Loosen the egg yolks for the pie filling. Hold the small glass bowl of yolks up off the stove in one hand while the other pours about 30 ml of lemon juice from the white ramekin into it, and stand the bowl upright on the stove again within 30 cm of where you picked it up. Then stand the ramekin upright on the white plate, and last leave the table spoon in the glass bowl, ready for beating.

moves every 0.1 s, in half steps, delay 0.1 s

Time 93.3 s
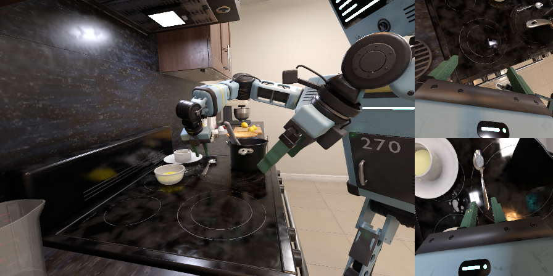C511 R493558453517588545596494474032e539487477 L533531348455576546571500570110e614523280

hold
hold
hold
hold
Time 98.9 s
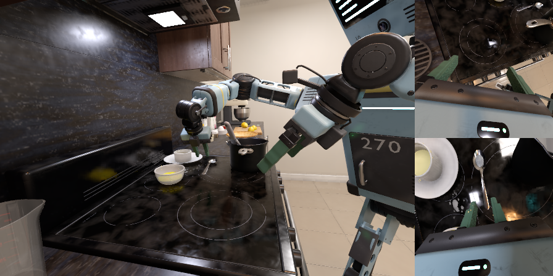C511 R493558453517588545596494474032e539487477 L533531348455576546571500570110e614523280

hold
hold
hold
hold
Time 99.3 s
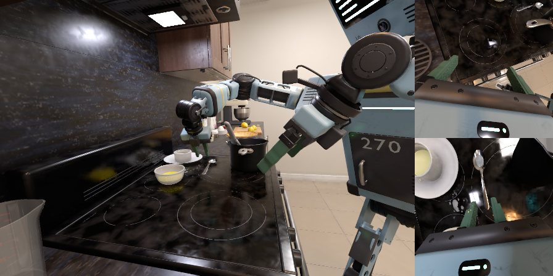C511 R493558453517588545596494474032e539487477 L533531348455576546571500570110e614523280

hold
hold
hold
hold
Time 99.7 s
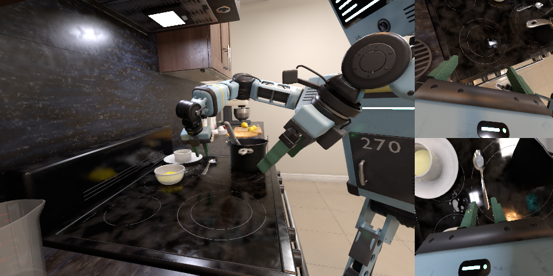C511 R493558453517588545596494474032e539487477 L533531348455576546571500570110e614523280

hold
hold
hold
hold
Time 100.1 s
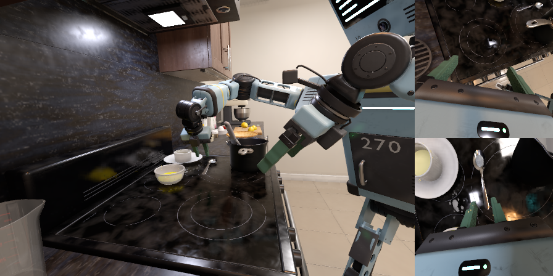C511 R493558453517588545596494474032e539487477 L533531348455576546571500570110e614523280

hold
hold
hold
hold
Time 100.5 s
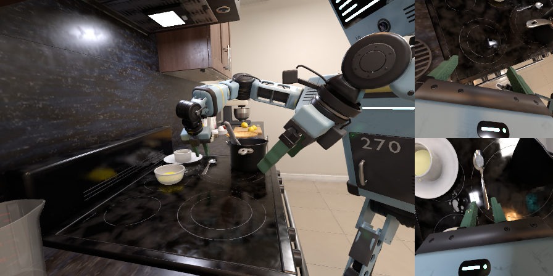C511 R493558453517588545596494474032e539487477 L533531348455576546571500570110e614523280

hold
hold
hold
hold
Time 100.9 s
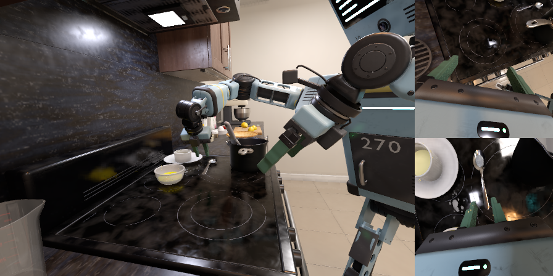C511 R493558453517588545596494474032e539487477 L533531348455576546571500570110e614523280

hold
hold
hold
hold
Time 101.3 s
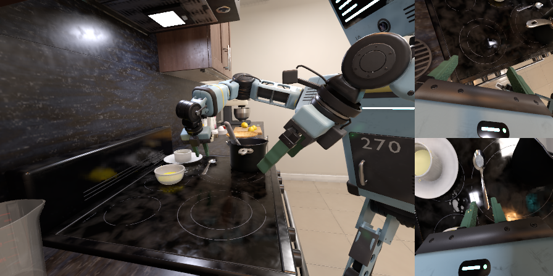C511 R493558453517588545596494474032e539487477 L533531348455576546571500570110e614523280

hold
hold
hold
hold
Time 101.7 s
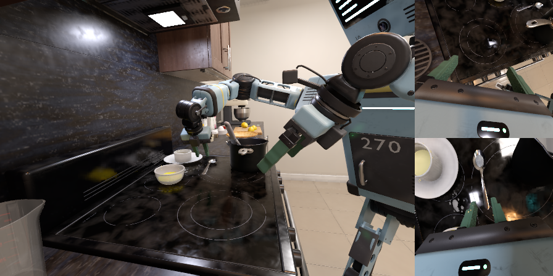C511 R493558453517588545596494474032e539487477 L533531348455576546571500570110e614523280

hold
hold
hold
hold
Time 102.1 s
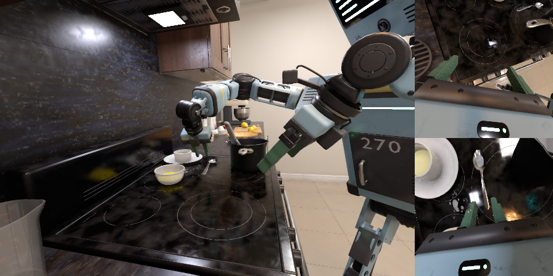C511 R493558453517588545596494474032e539487477 L533531348455576546571500570110e614523280

hold
hold
hold
hold
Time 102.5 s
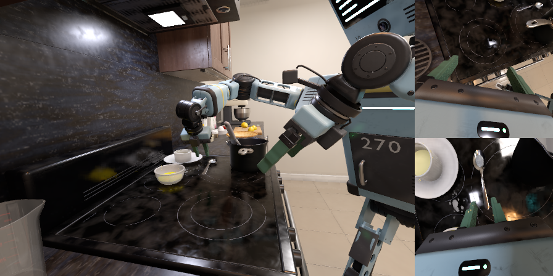C511 R493558453517588545596494474032e539487477 L533531348455576546571500570110e614523280

hold
hold
hold
hold
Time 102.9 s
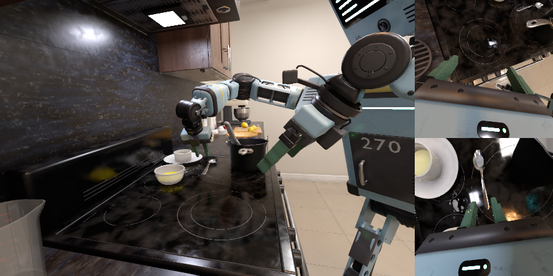C511 R493558453517588545596494474032e539487477 L533531348455576546571500570110e614523280

hold
hold
hold
hold
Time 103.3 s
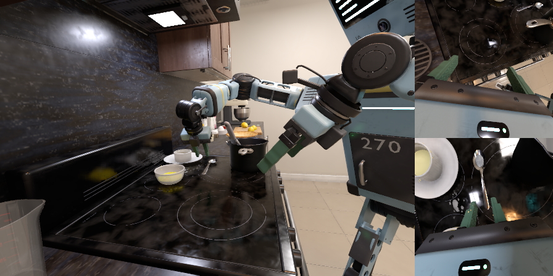C511 R493558453517588545596494474032e539487477 L533531348455576546571500570110e614523280

hold
hold
hold
hold
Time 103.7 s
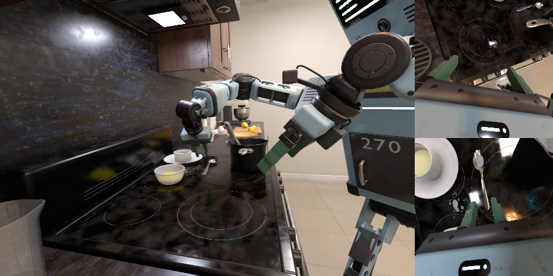C511 R493558453517588545596494474032e539487477 L533531348455576546571500570110e614523280

hold
hold
hold
hold
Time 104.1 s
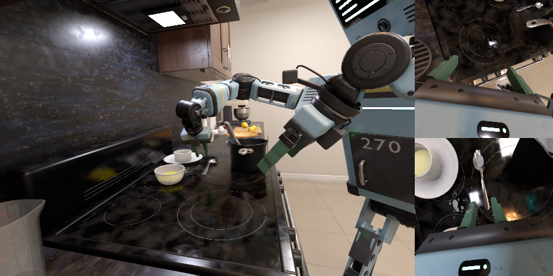C511 R493558453517588545596494474032e539487477 L533531348455576546571500570110e614523280

hold
hold
hold
hold
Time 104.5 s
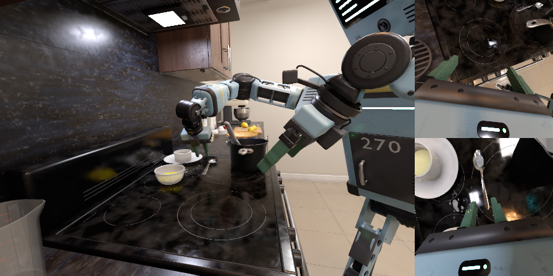C511 R493558453517588545596494474032e539487477 L533531348455576546571500570110e614523280

hold
hold
hold
hold
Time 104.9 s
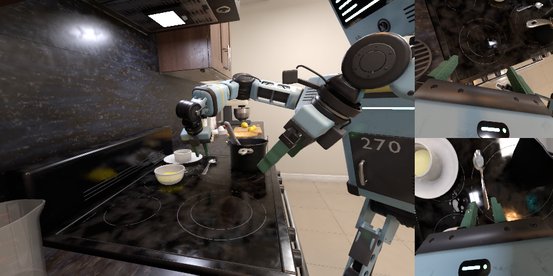C511 R493558453517588545596494474032e539487477 L533531348455576546571500570110e614523280

hold
hold
hold
hold
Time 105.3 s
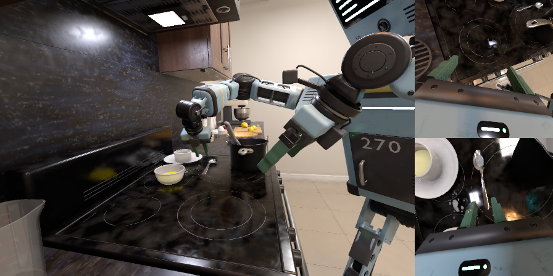C511 R493558453517588545596494474032e539487477 L533531348455576546571500570110e614523280

hold
hold
hold
hold
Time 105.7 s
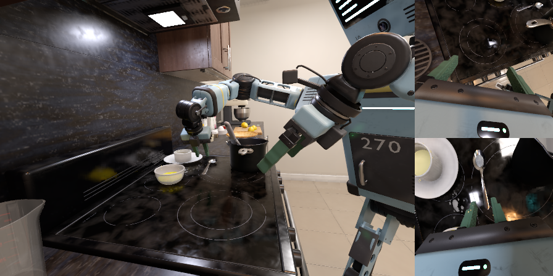C511 R493558453517588545596494474032e539487477 L533531348455576546571500570110e614523280

hold
hold
hold
R502508502500500502500
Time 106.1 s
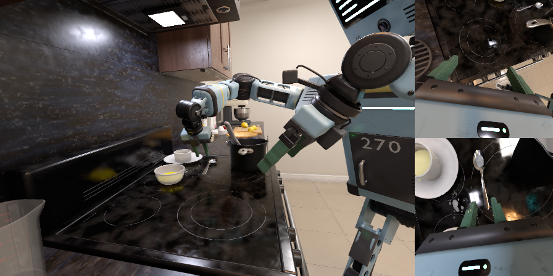C511 R493558453517588545596494474032e539487477 L533531348455576546571500570110e614523280

R503518506498502504500
R506532515496504503500
R508544519493506505500
R507552521493506505500
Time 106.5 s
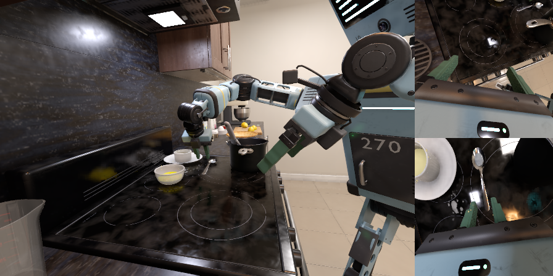C511 R493561455516589543596496473032e540489479 L533531348455576546571500570110e614523280

R508552519495506505500
R506546515496504503500
R505538511e500522512
R503530506
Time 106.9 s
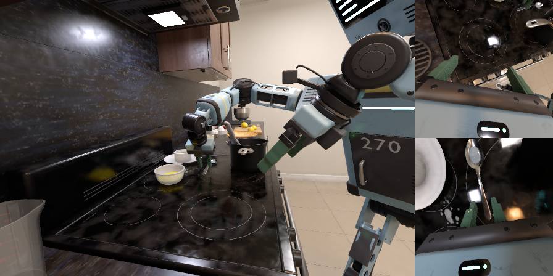C511 R495572459515591539595498469032e541493484 L533531348455576546571500570110e614523280

R502522502
R500512502
R500512502500500500468
hold
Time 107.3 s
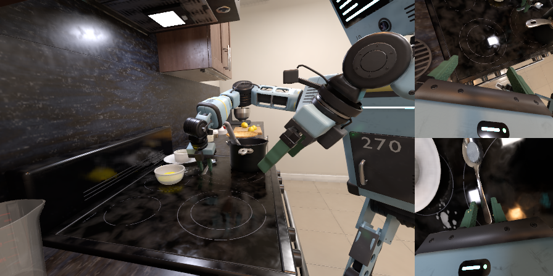C511 R495576460514591539595499469032e541495485 L533531348454576546571500570110e614523280

R502512500498500498500
R504512502
R504510502
R504504502
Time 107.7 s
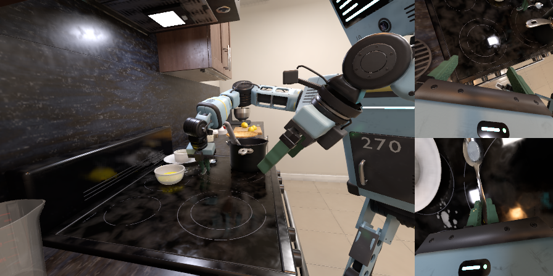C511 R495576460513591539595499469013e541495485 L533532348455576546571500570110e614523280

R504494502
R502474498498498498500
R497452490500494500500
R488446470500484500500
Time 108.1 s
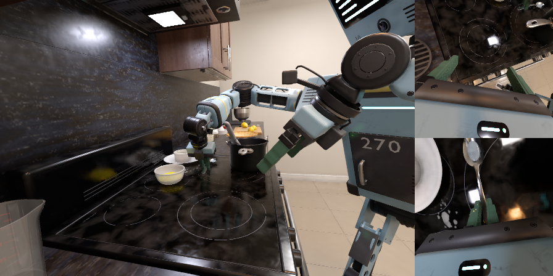C511 R495574460514591538595498469013e542494486 L533531348455576546571500570110e614523280

R480450453500476498500
R473460442498470498500
R472468438498466500500
R474474438498464500500e485490460
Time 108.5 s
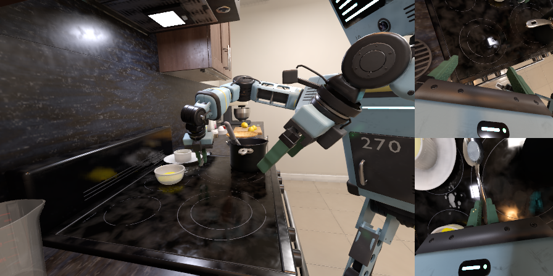C511 R491563451508592539599497486013e540489480 L533531348455576546571500570110e614523280

R474476436498466500500
R476482438496466499500
R476484438496464501500
R479486441498464502500
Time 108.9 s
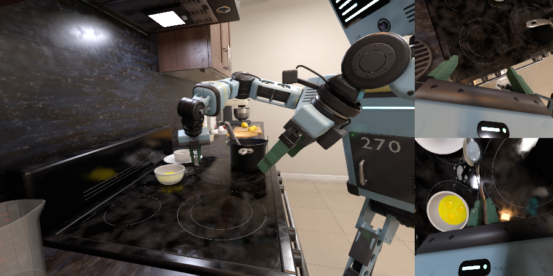C511 R486558437498592538599497512013e537486470 L533531348455576546571500570110e614523280

R481488441498466500500
R481492441498466500500
R481494441498466500500
R485494446498466500500
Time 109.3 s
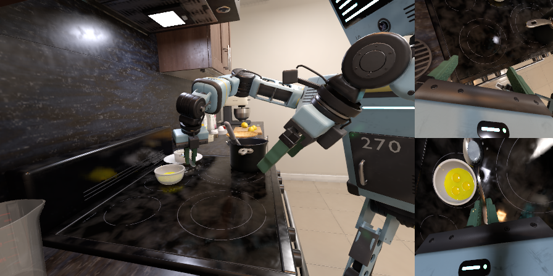C511 R481555424489593534592497538013e535484462 L533531348455576546571500570110e614523280

R486496450496470499500
R491498463498478500500
R493498477498486500500
R495498489e500506502
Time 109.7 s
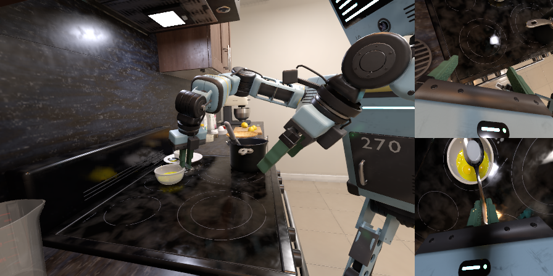C511 R478555413482594530582497557013e534484456 L533531348455576546571500570110e614523280

R498500498500498502500
hold
hold
hold
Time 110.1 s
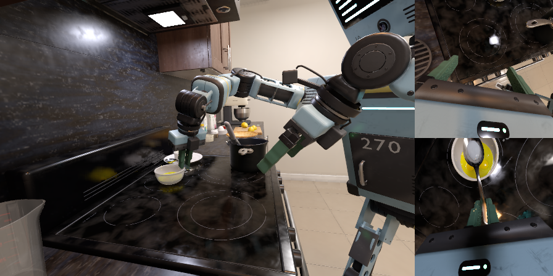C511 R478554412480594528580498560013e534485456 L533531348455576546571500570110e614523280

R502500500
hold
hold
hold
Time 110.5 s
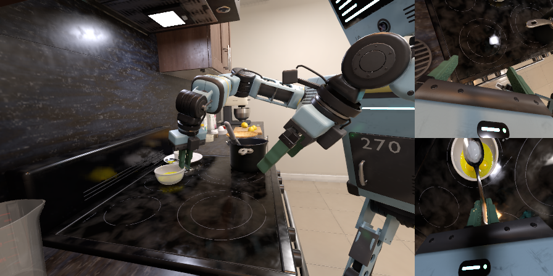C511 R478554412480594528580498560013e534485456 L533531348455576546571500570110e614523280

hold
hold
hold
hold
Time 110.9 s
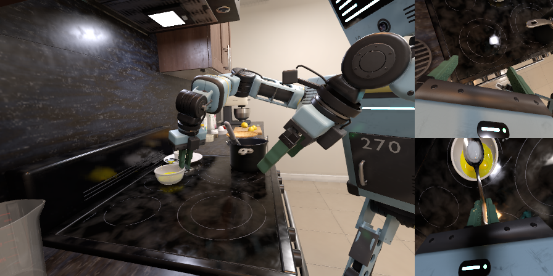C511 R478554412481594528580498560013e534485456 L533531348455576546571500570110e614523280

hold
hold
hold
hold
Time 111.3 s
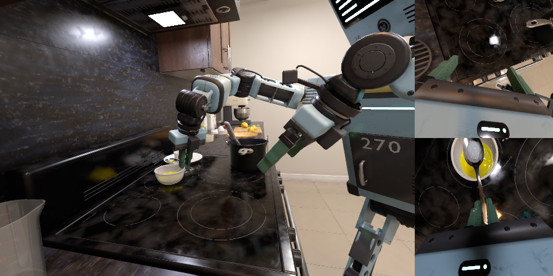C511 R478554412481594528580498560013e534485456 L533531348455576546571500570110e614523280

hold
hold
hold
hold
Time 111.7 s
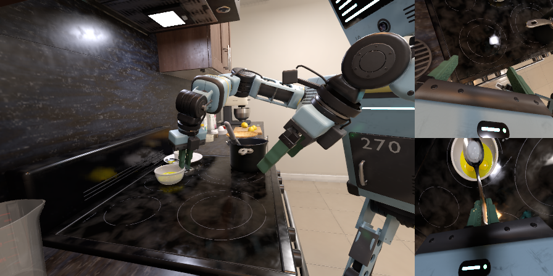C511 R478554412481594528580498560013e534485456 L533531348455576546571500570110e614523280

hold
hold
hold
hold
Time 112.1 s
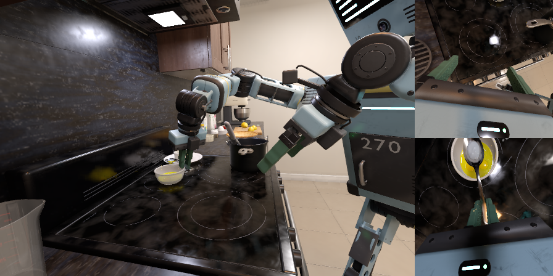C511 R478554412481594528580498560013e534485456 L533531348455576546571500570110e614523280

hold
hold
hold
hold
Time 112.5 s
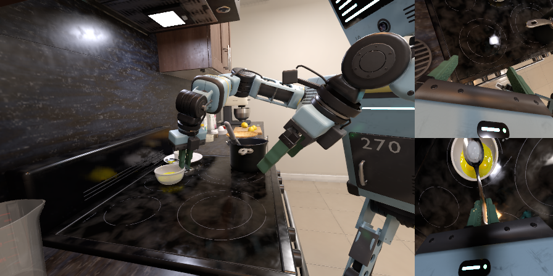C511 R478554412481594528580498560013e534485456 L533531348455576546571500570110e614523280

hold
hold
hold
hold
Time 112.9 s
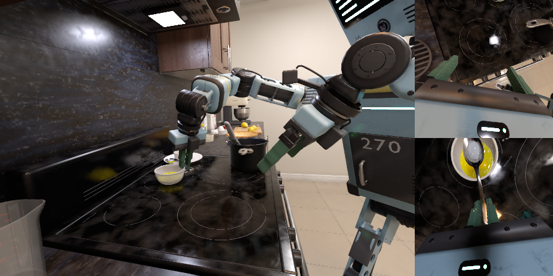C511 R478554412481594528580498560013e534485456 L533531348455576546571500570110e614523280

hold
hold
hold
hold
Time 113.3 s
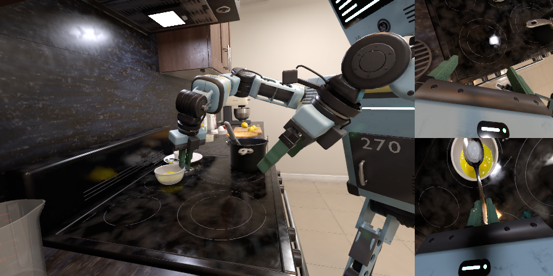C511 R478554412481594528580498560013e534485456 L533531348455576546571500570110e614523280

hold
hold
hold
hold
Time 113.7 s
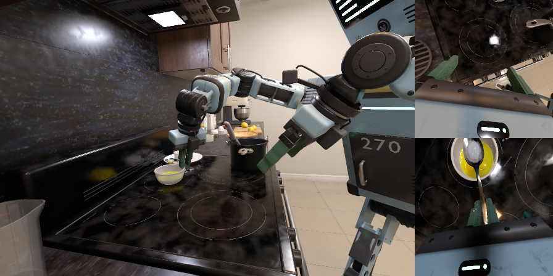C511 R478554412481594528580498560013e534485456 L533531348455576546571500570110e614523280

hold
hold
hold
hold
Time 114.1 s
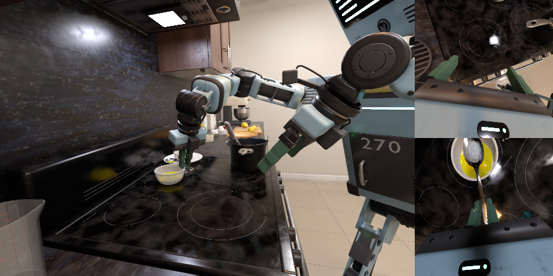C511 R478554412481594528580498560013e534485456 L533531348455576546571500570110e614523280

hold
hold
hold
hold
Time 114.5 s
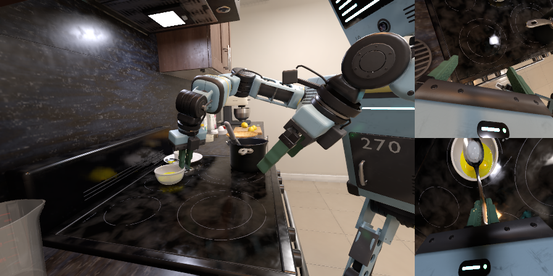C511 R478554412481594528580498560013e534485456 L533531348455576546571500570110e614523280

hold
hold
hold
hold
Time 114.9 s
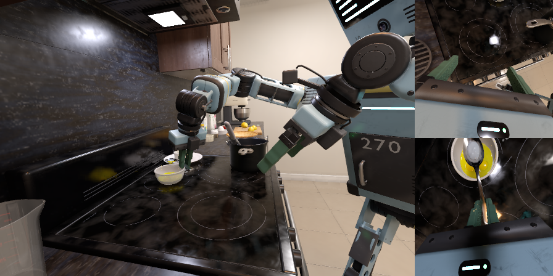C511 R478554412481594528580498560013e534485456 L533531348455576546571500570110e614523280

hold
hold
hold
hold
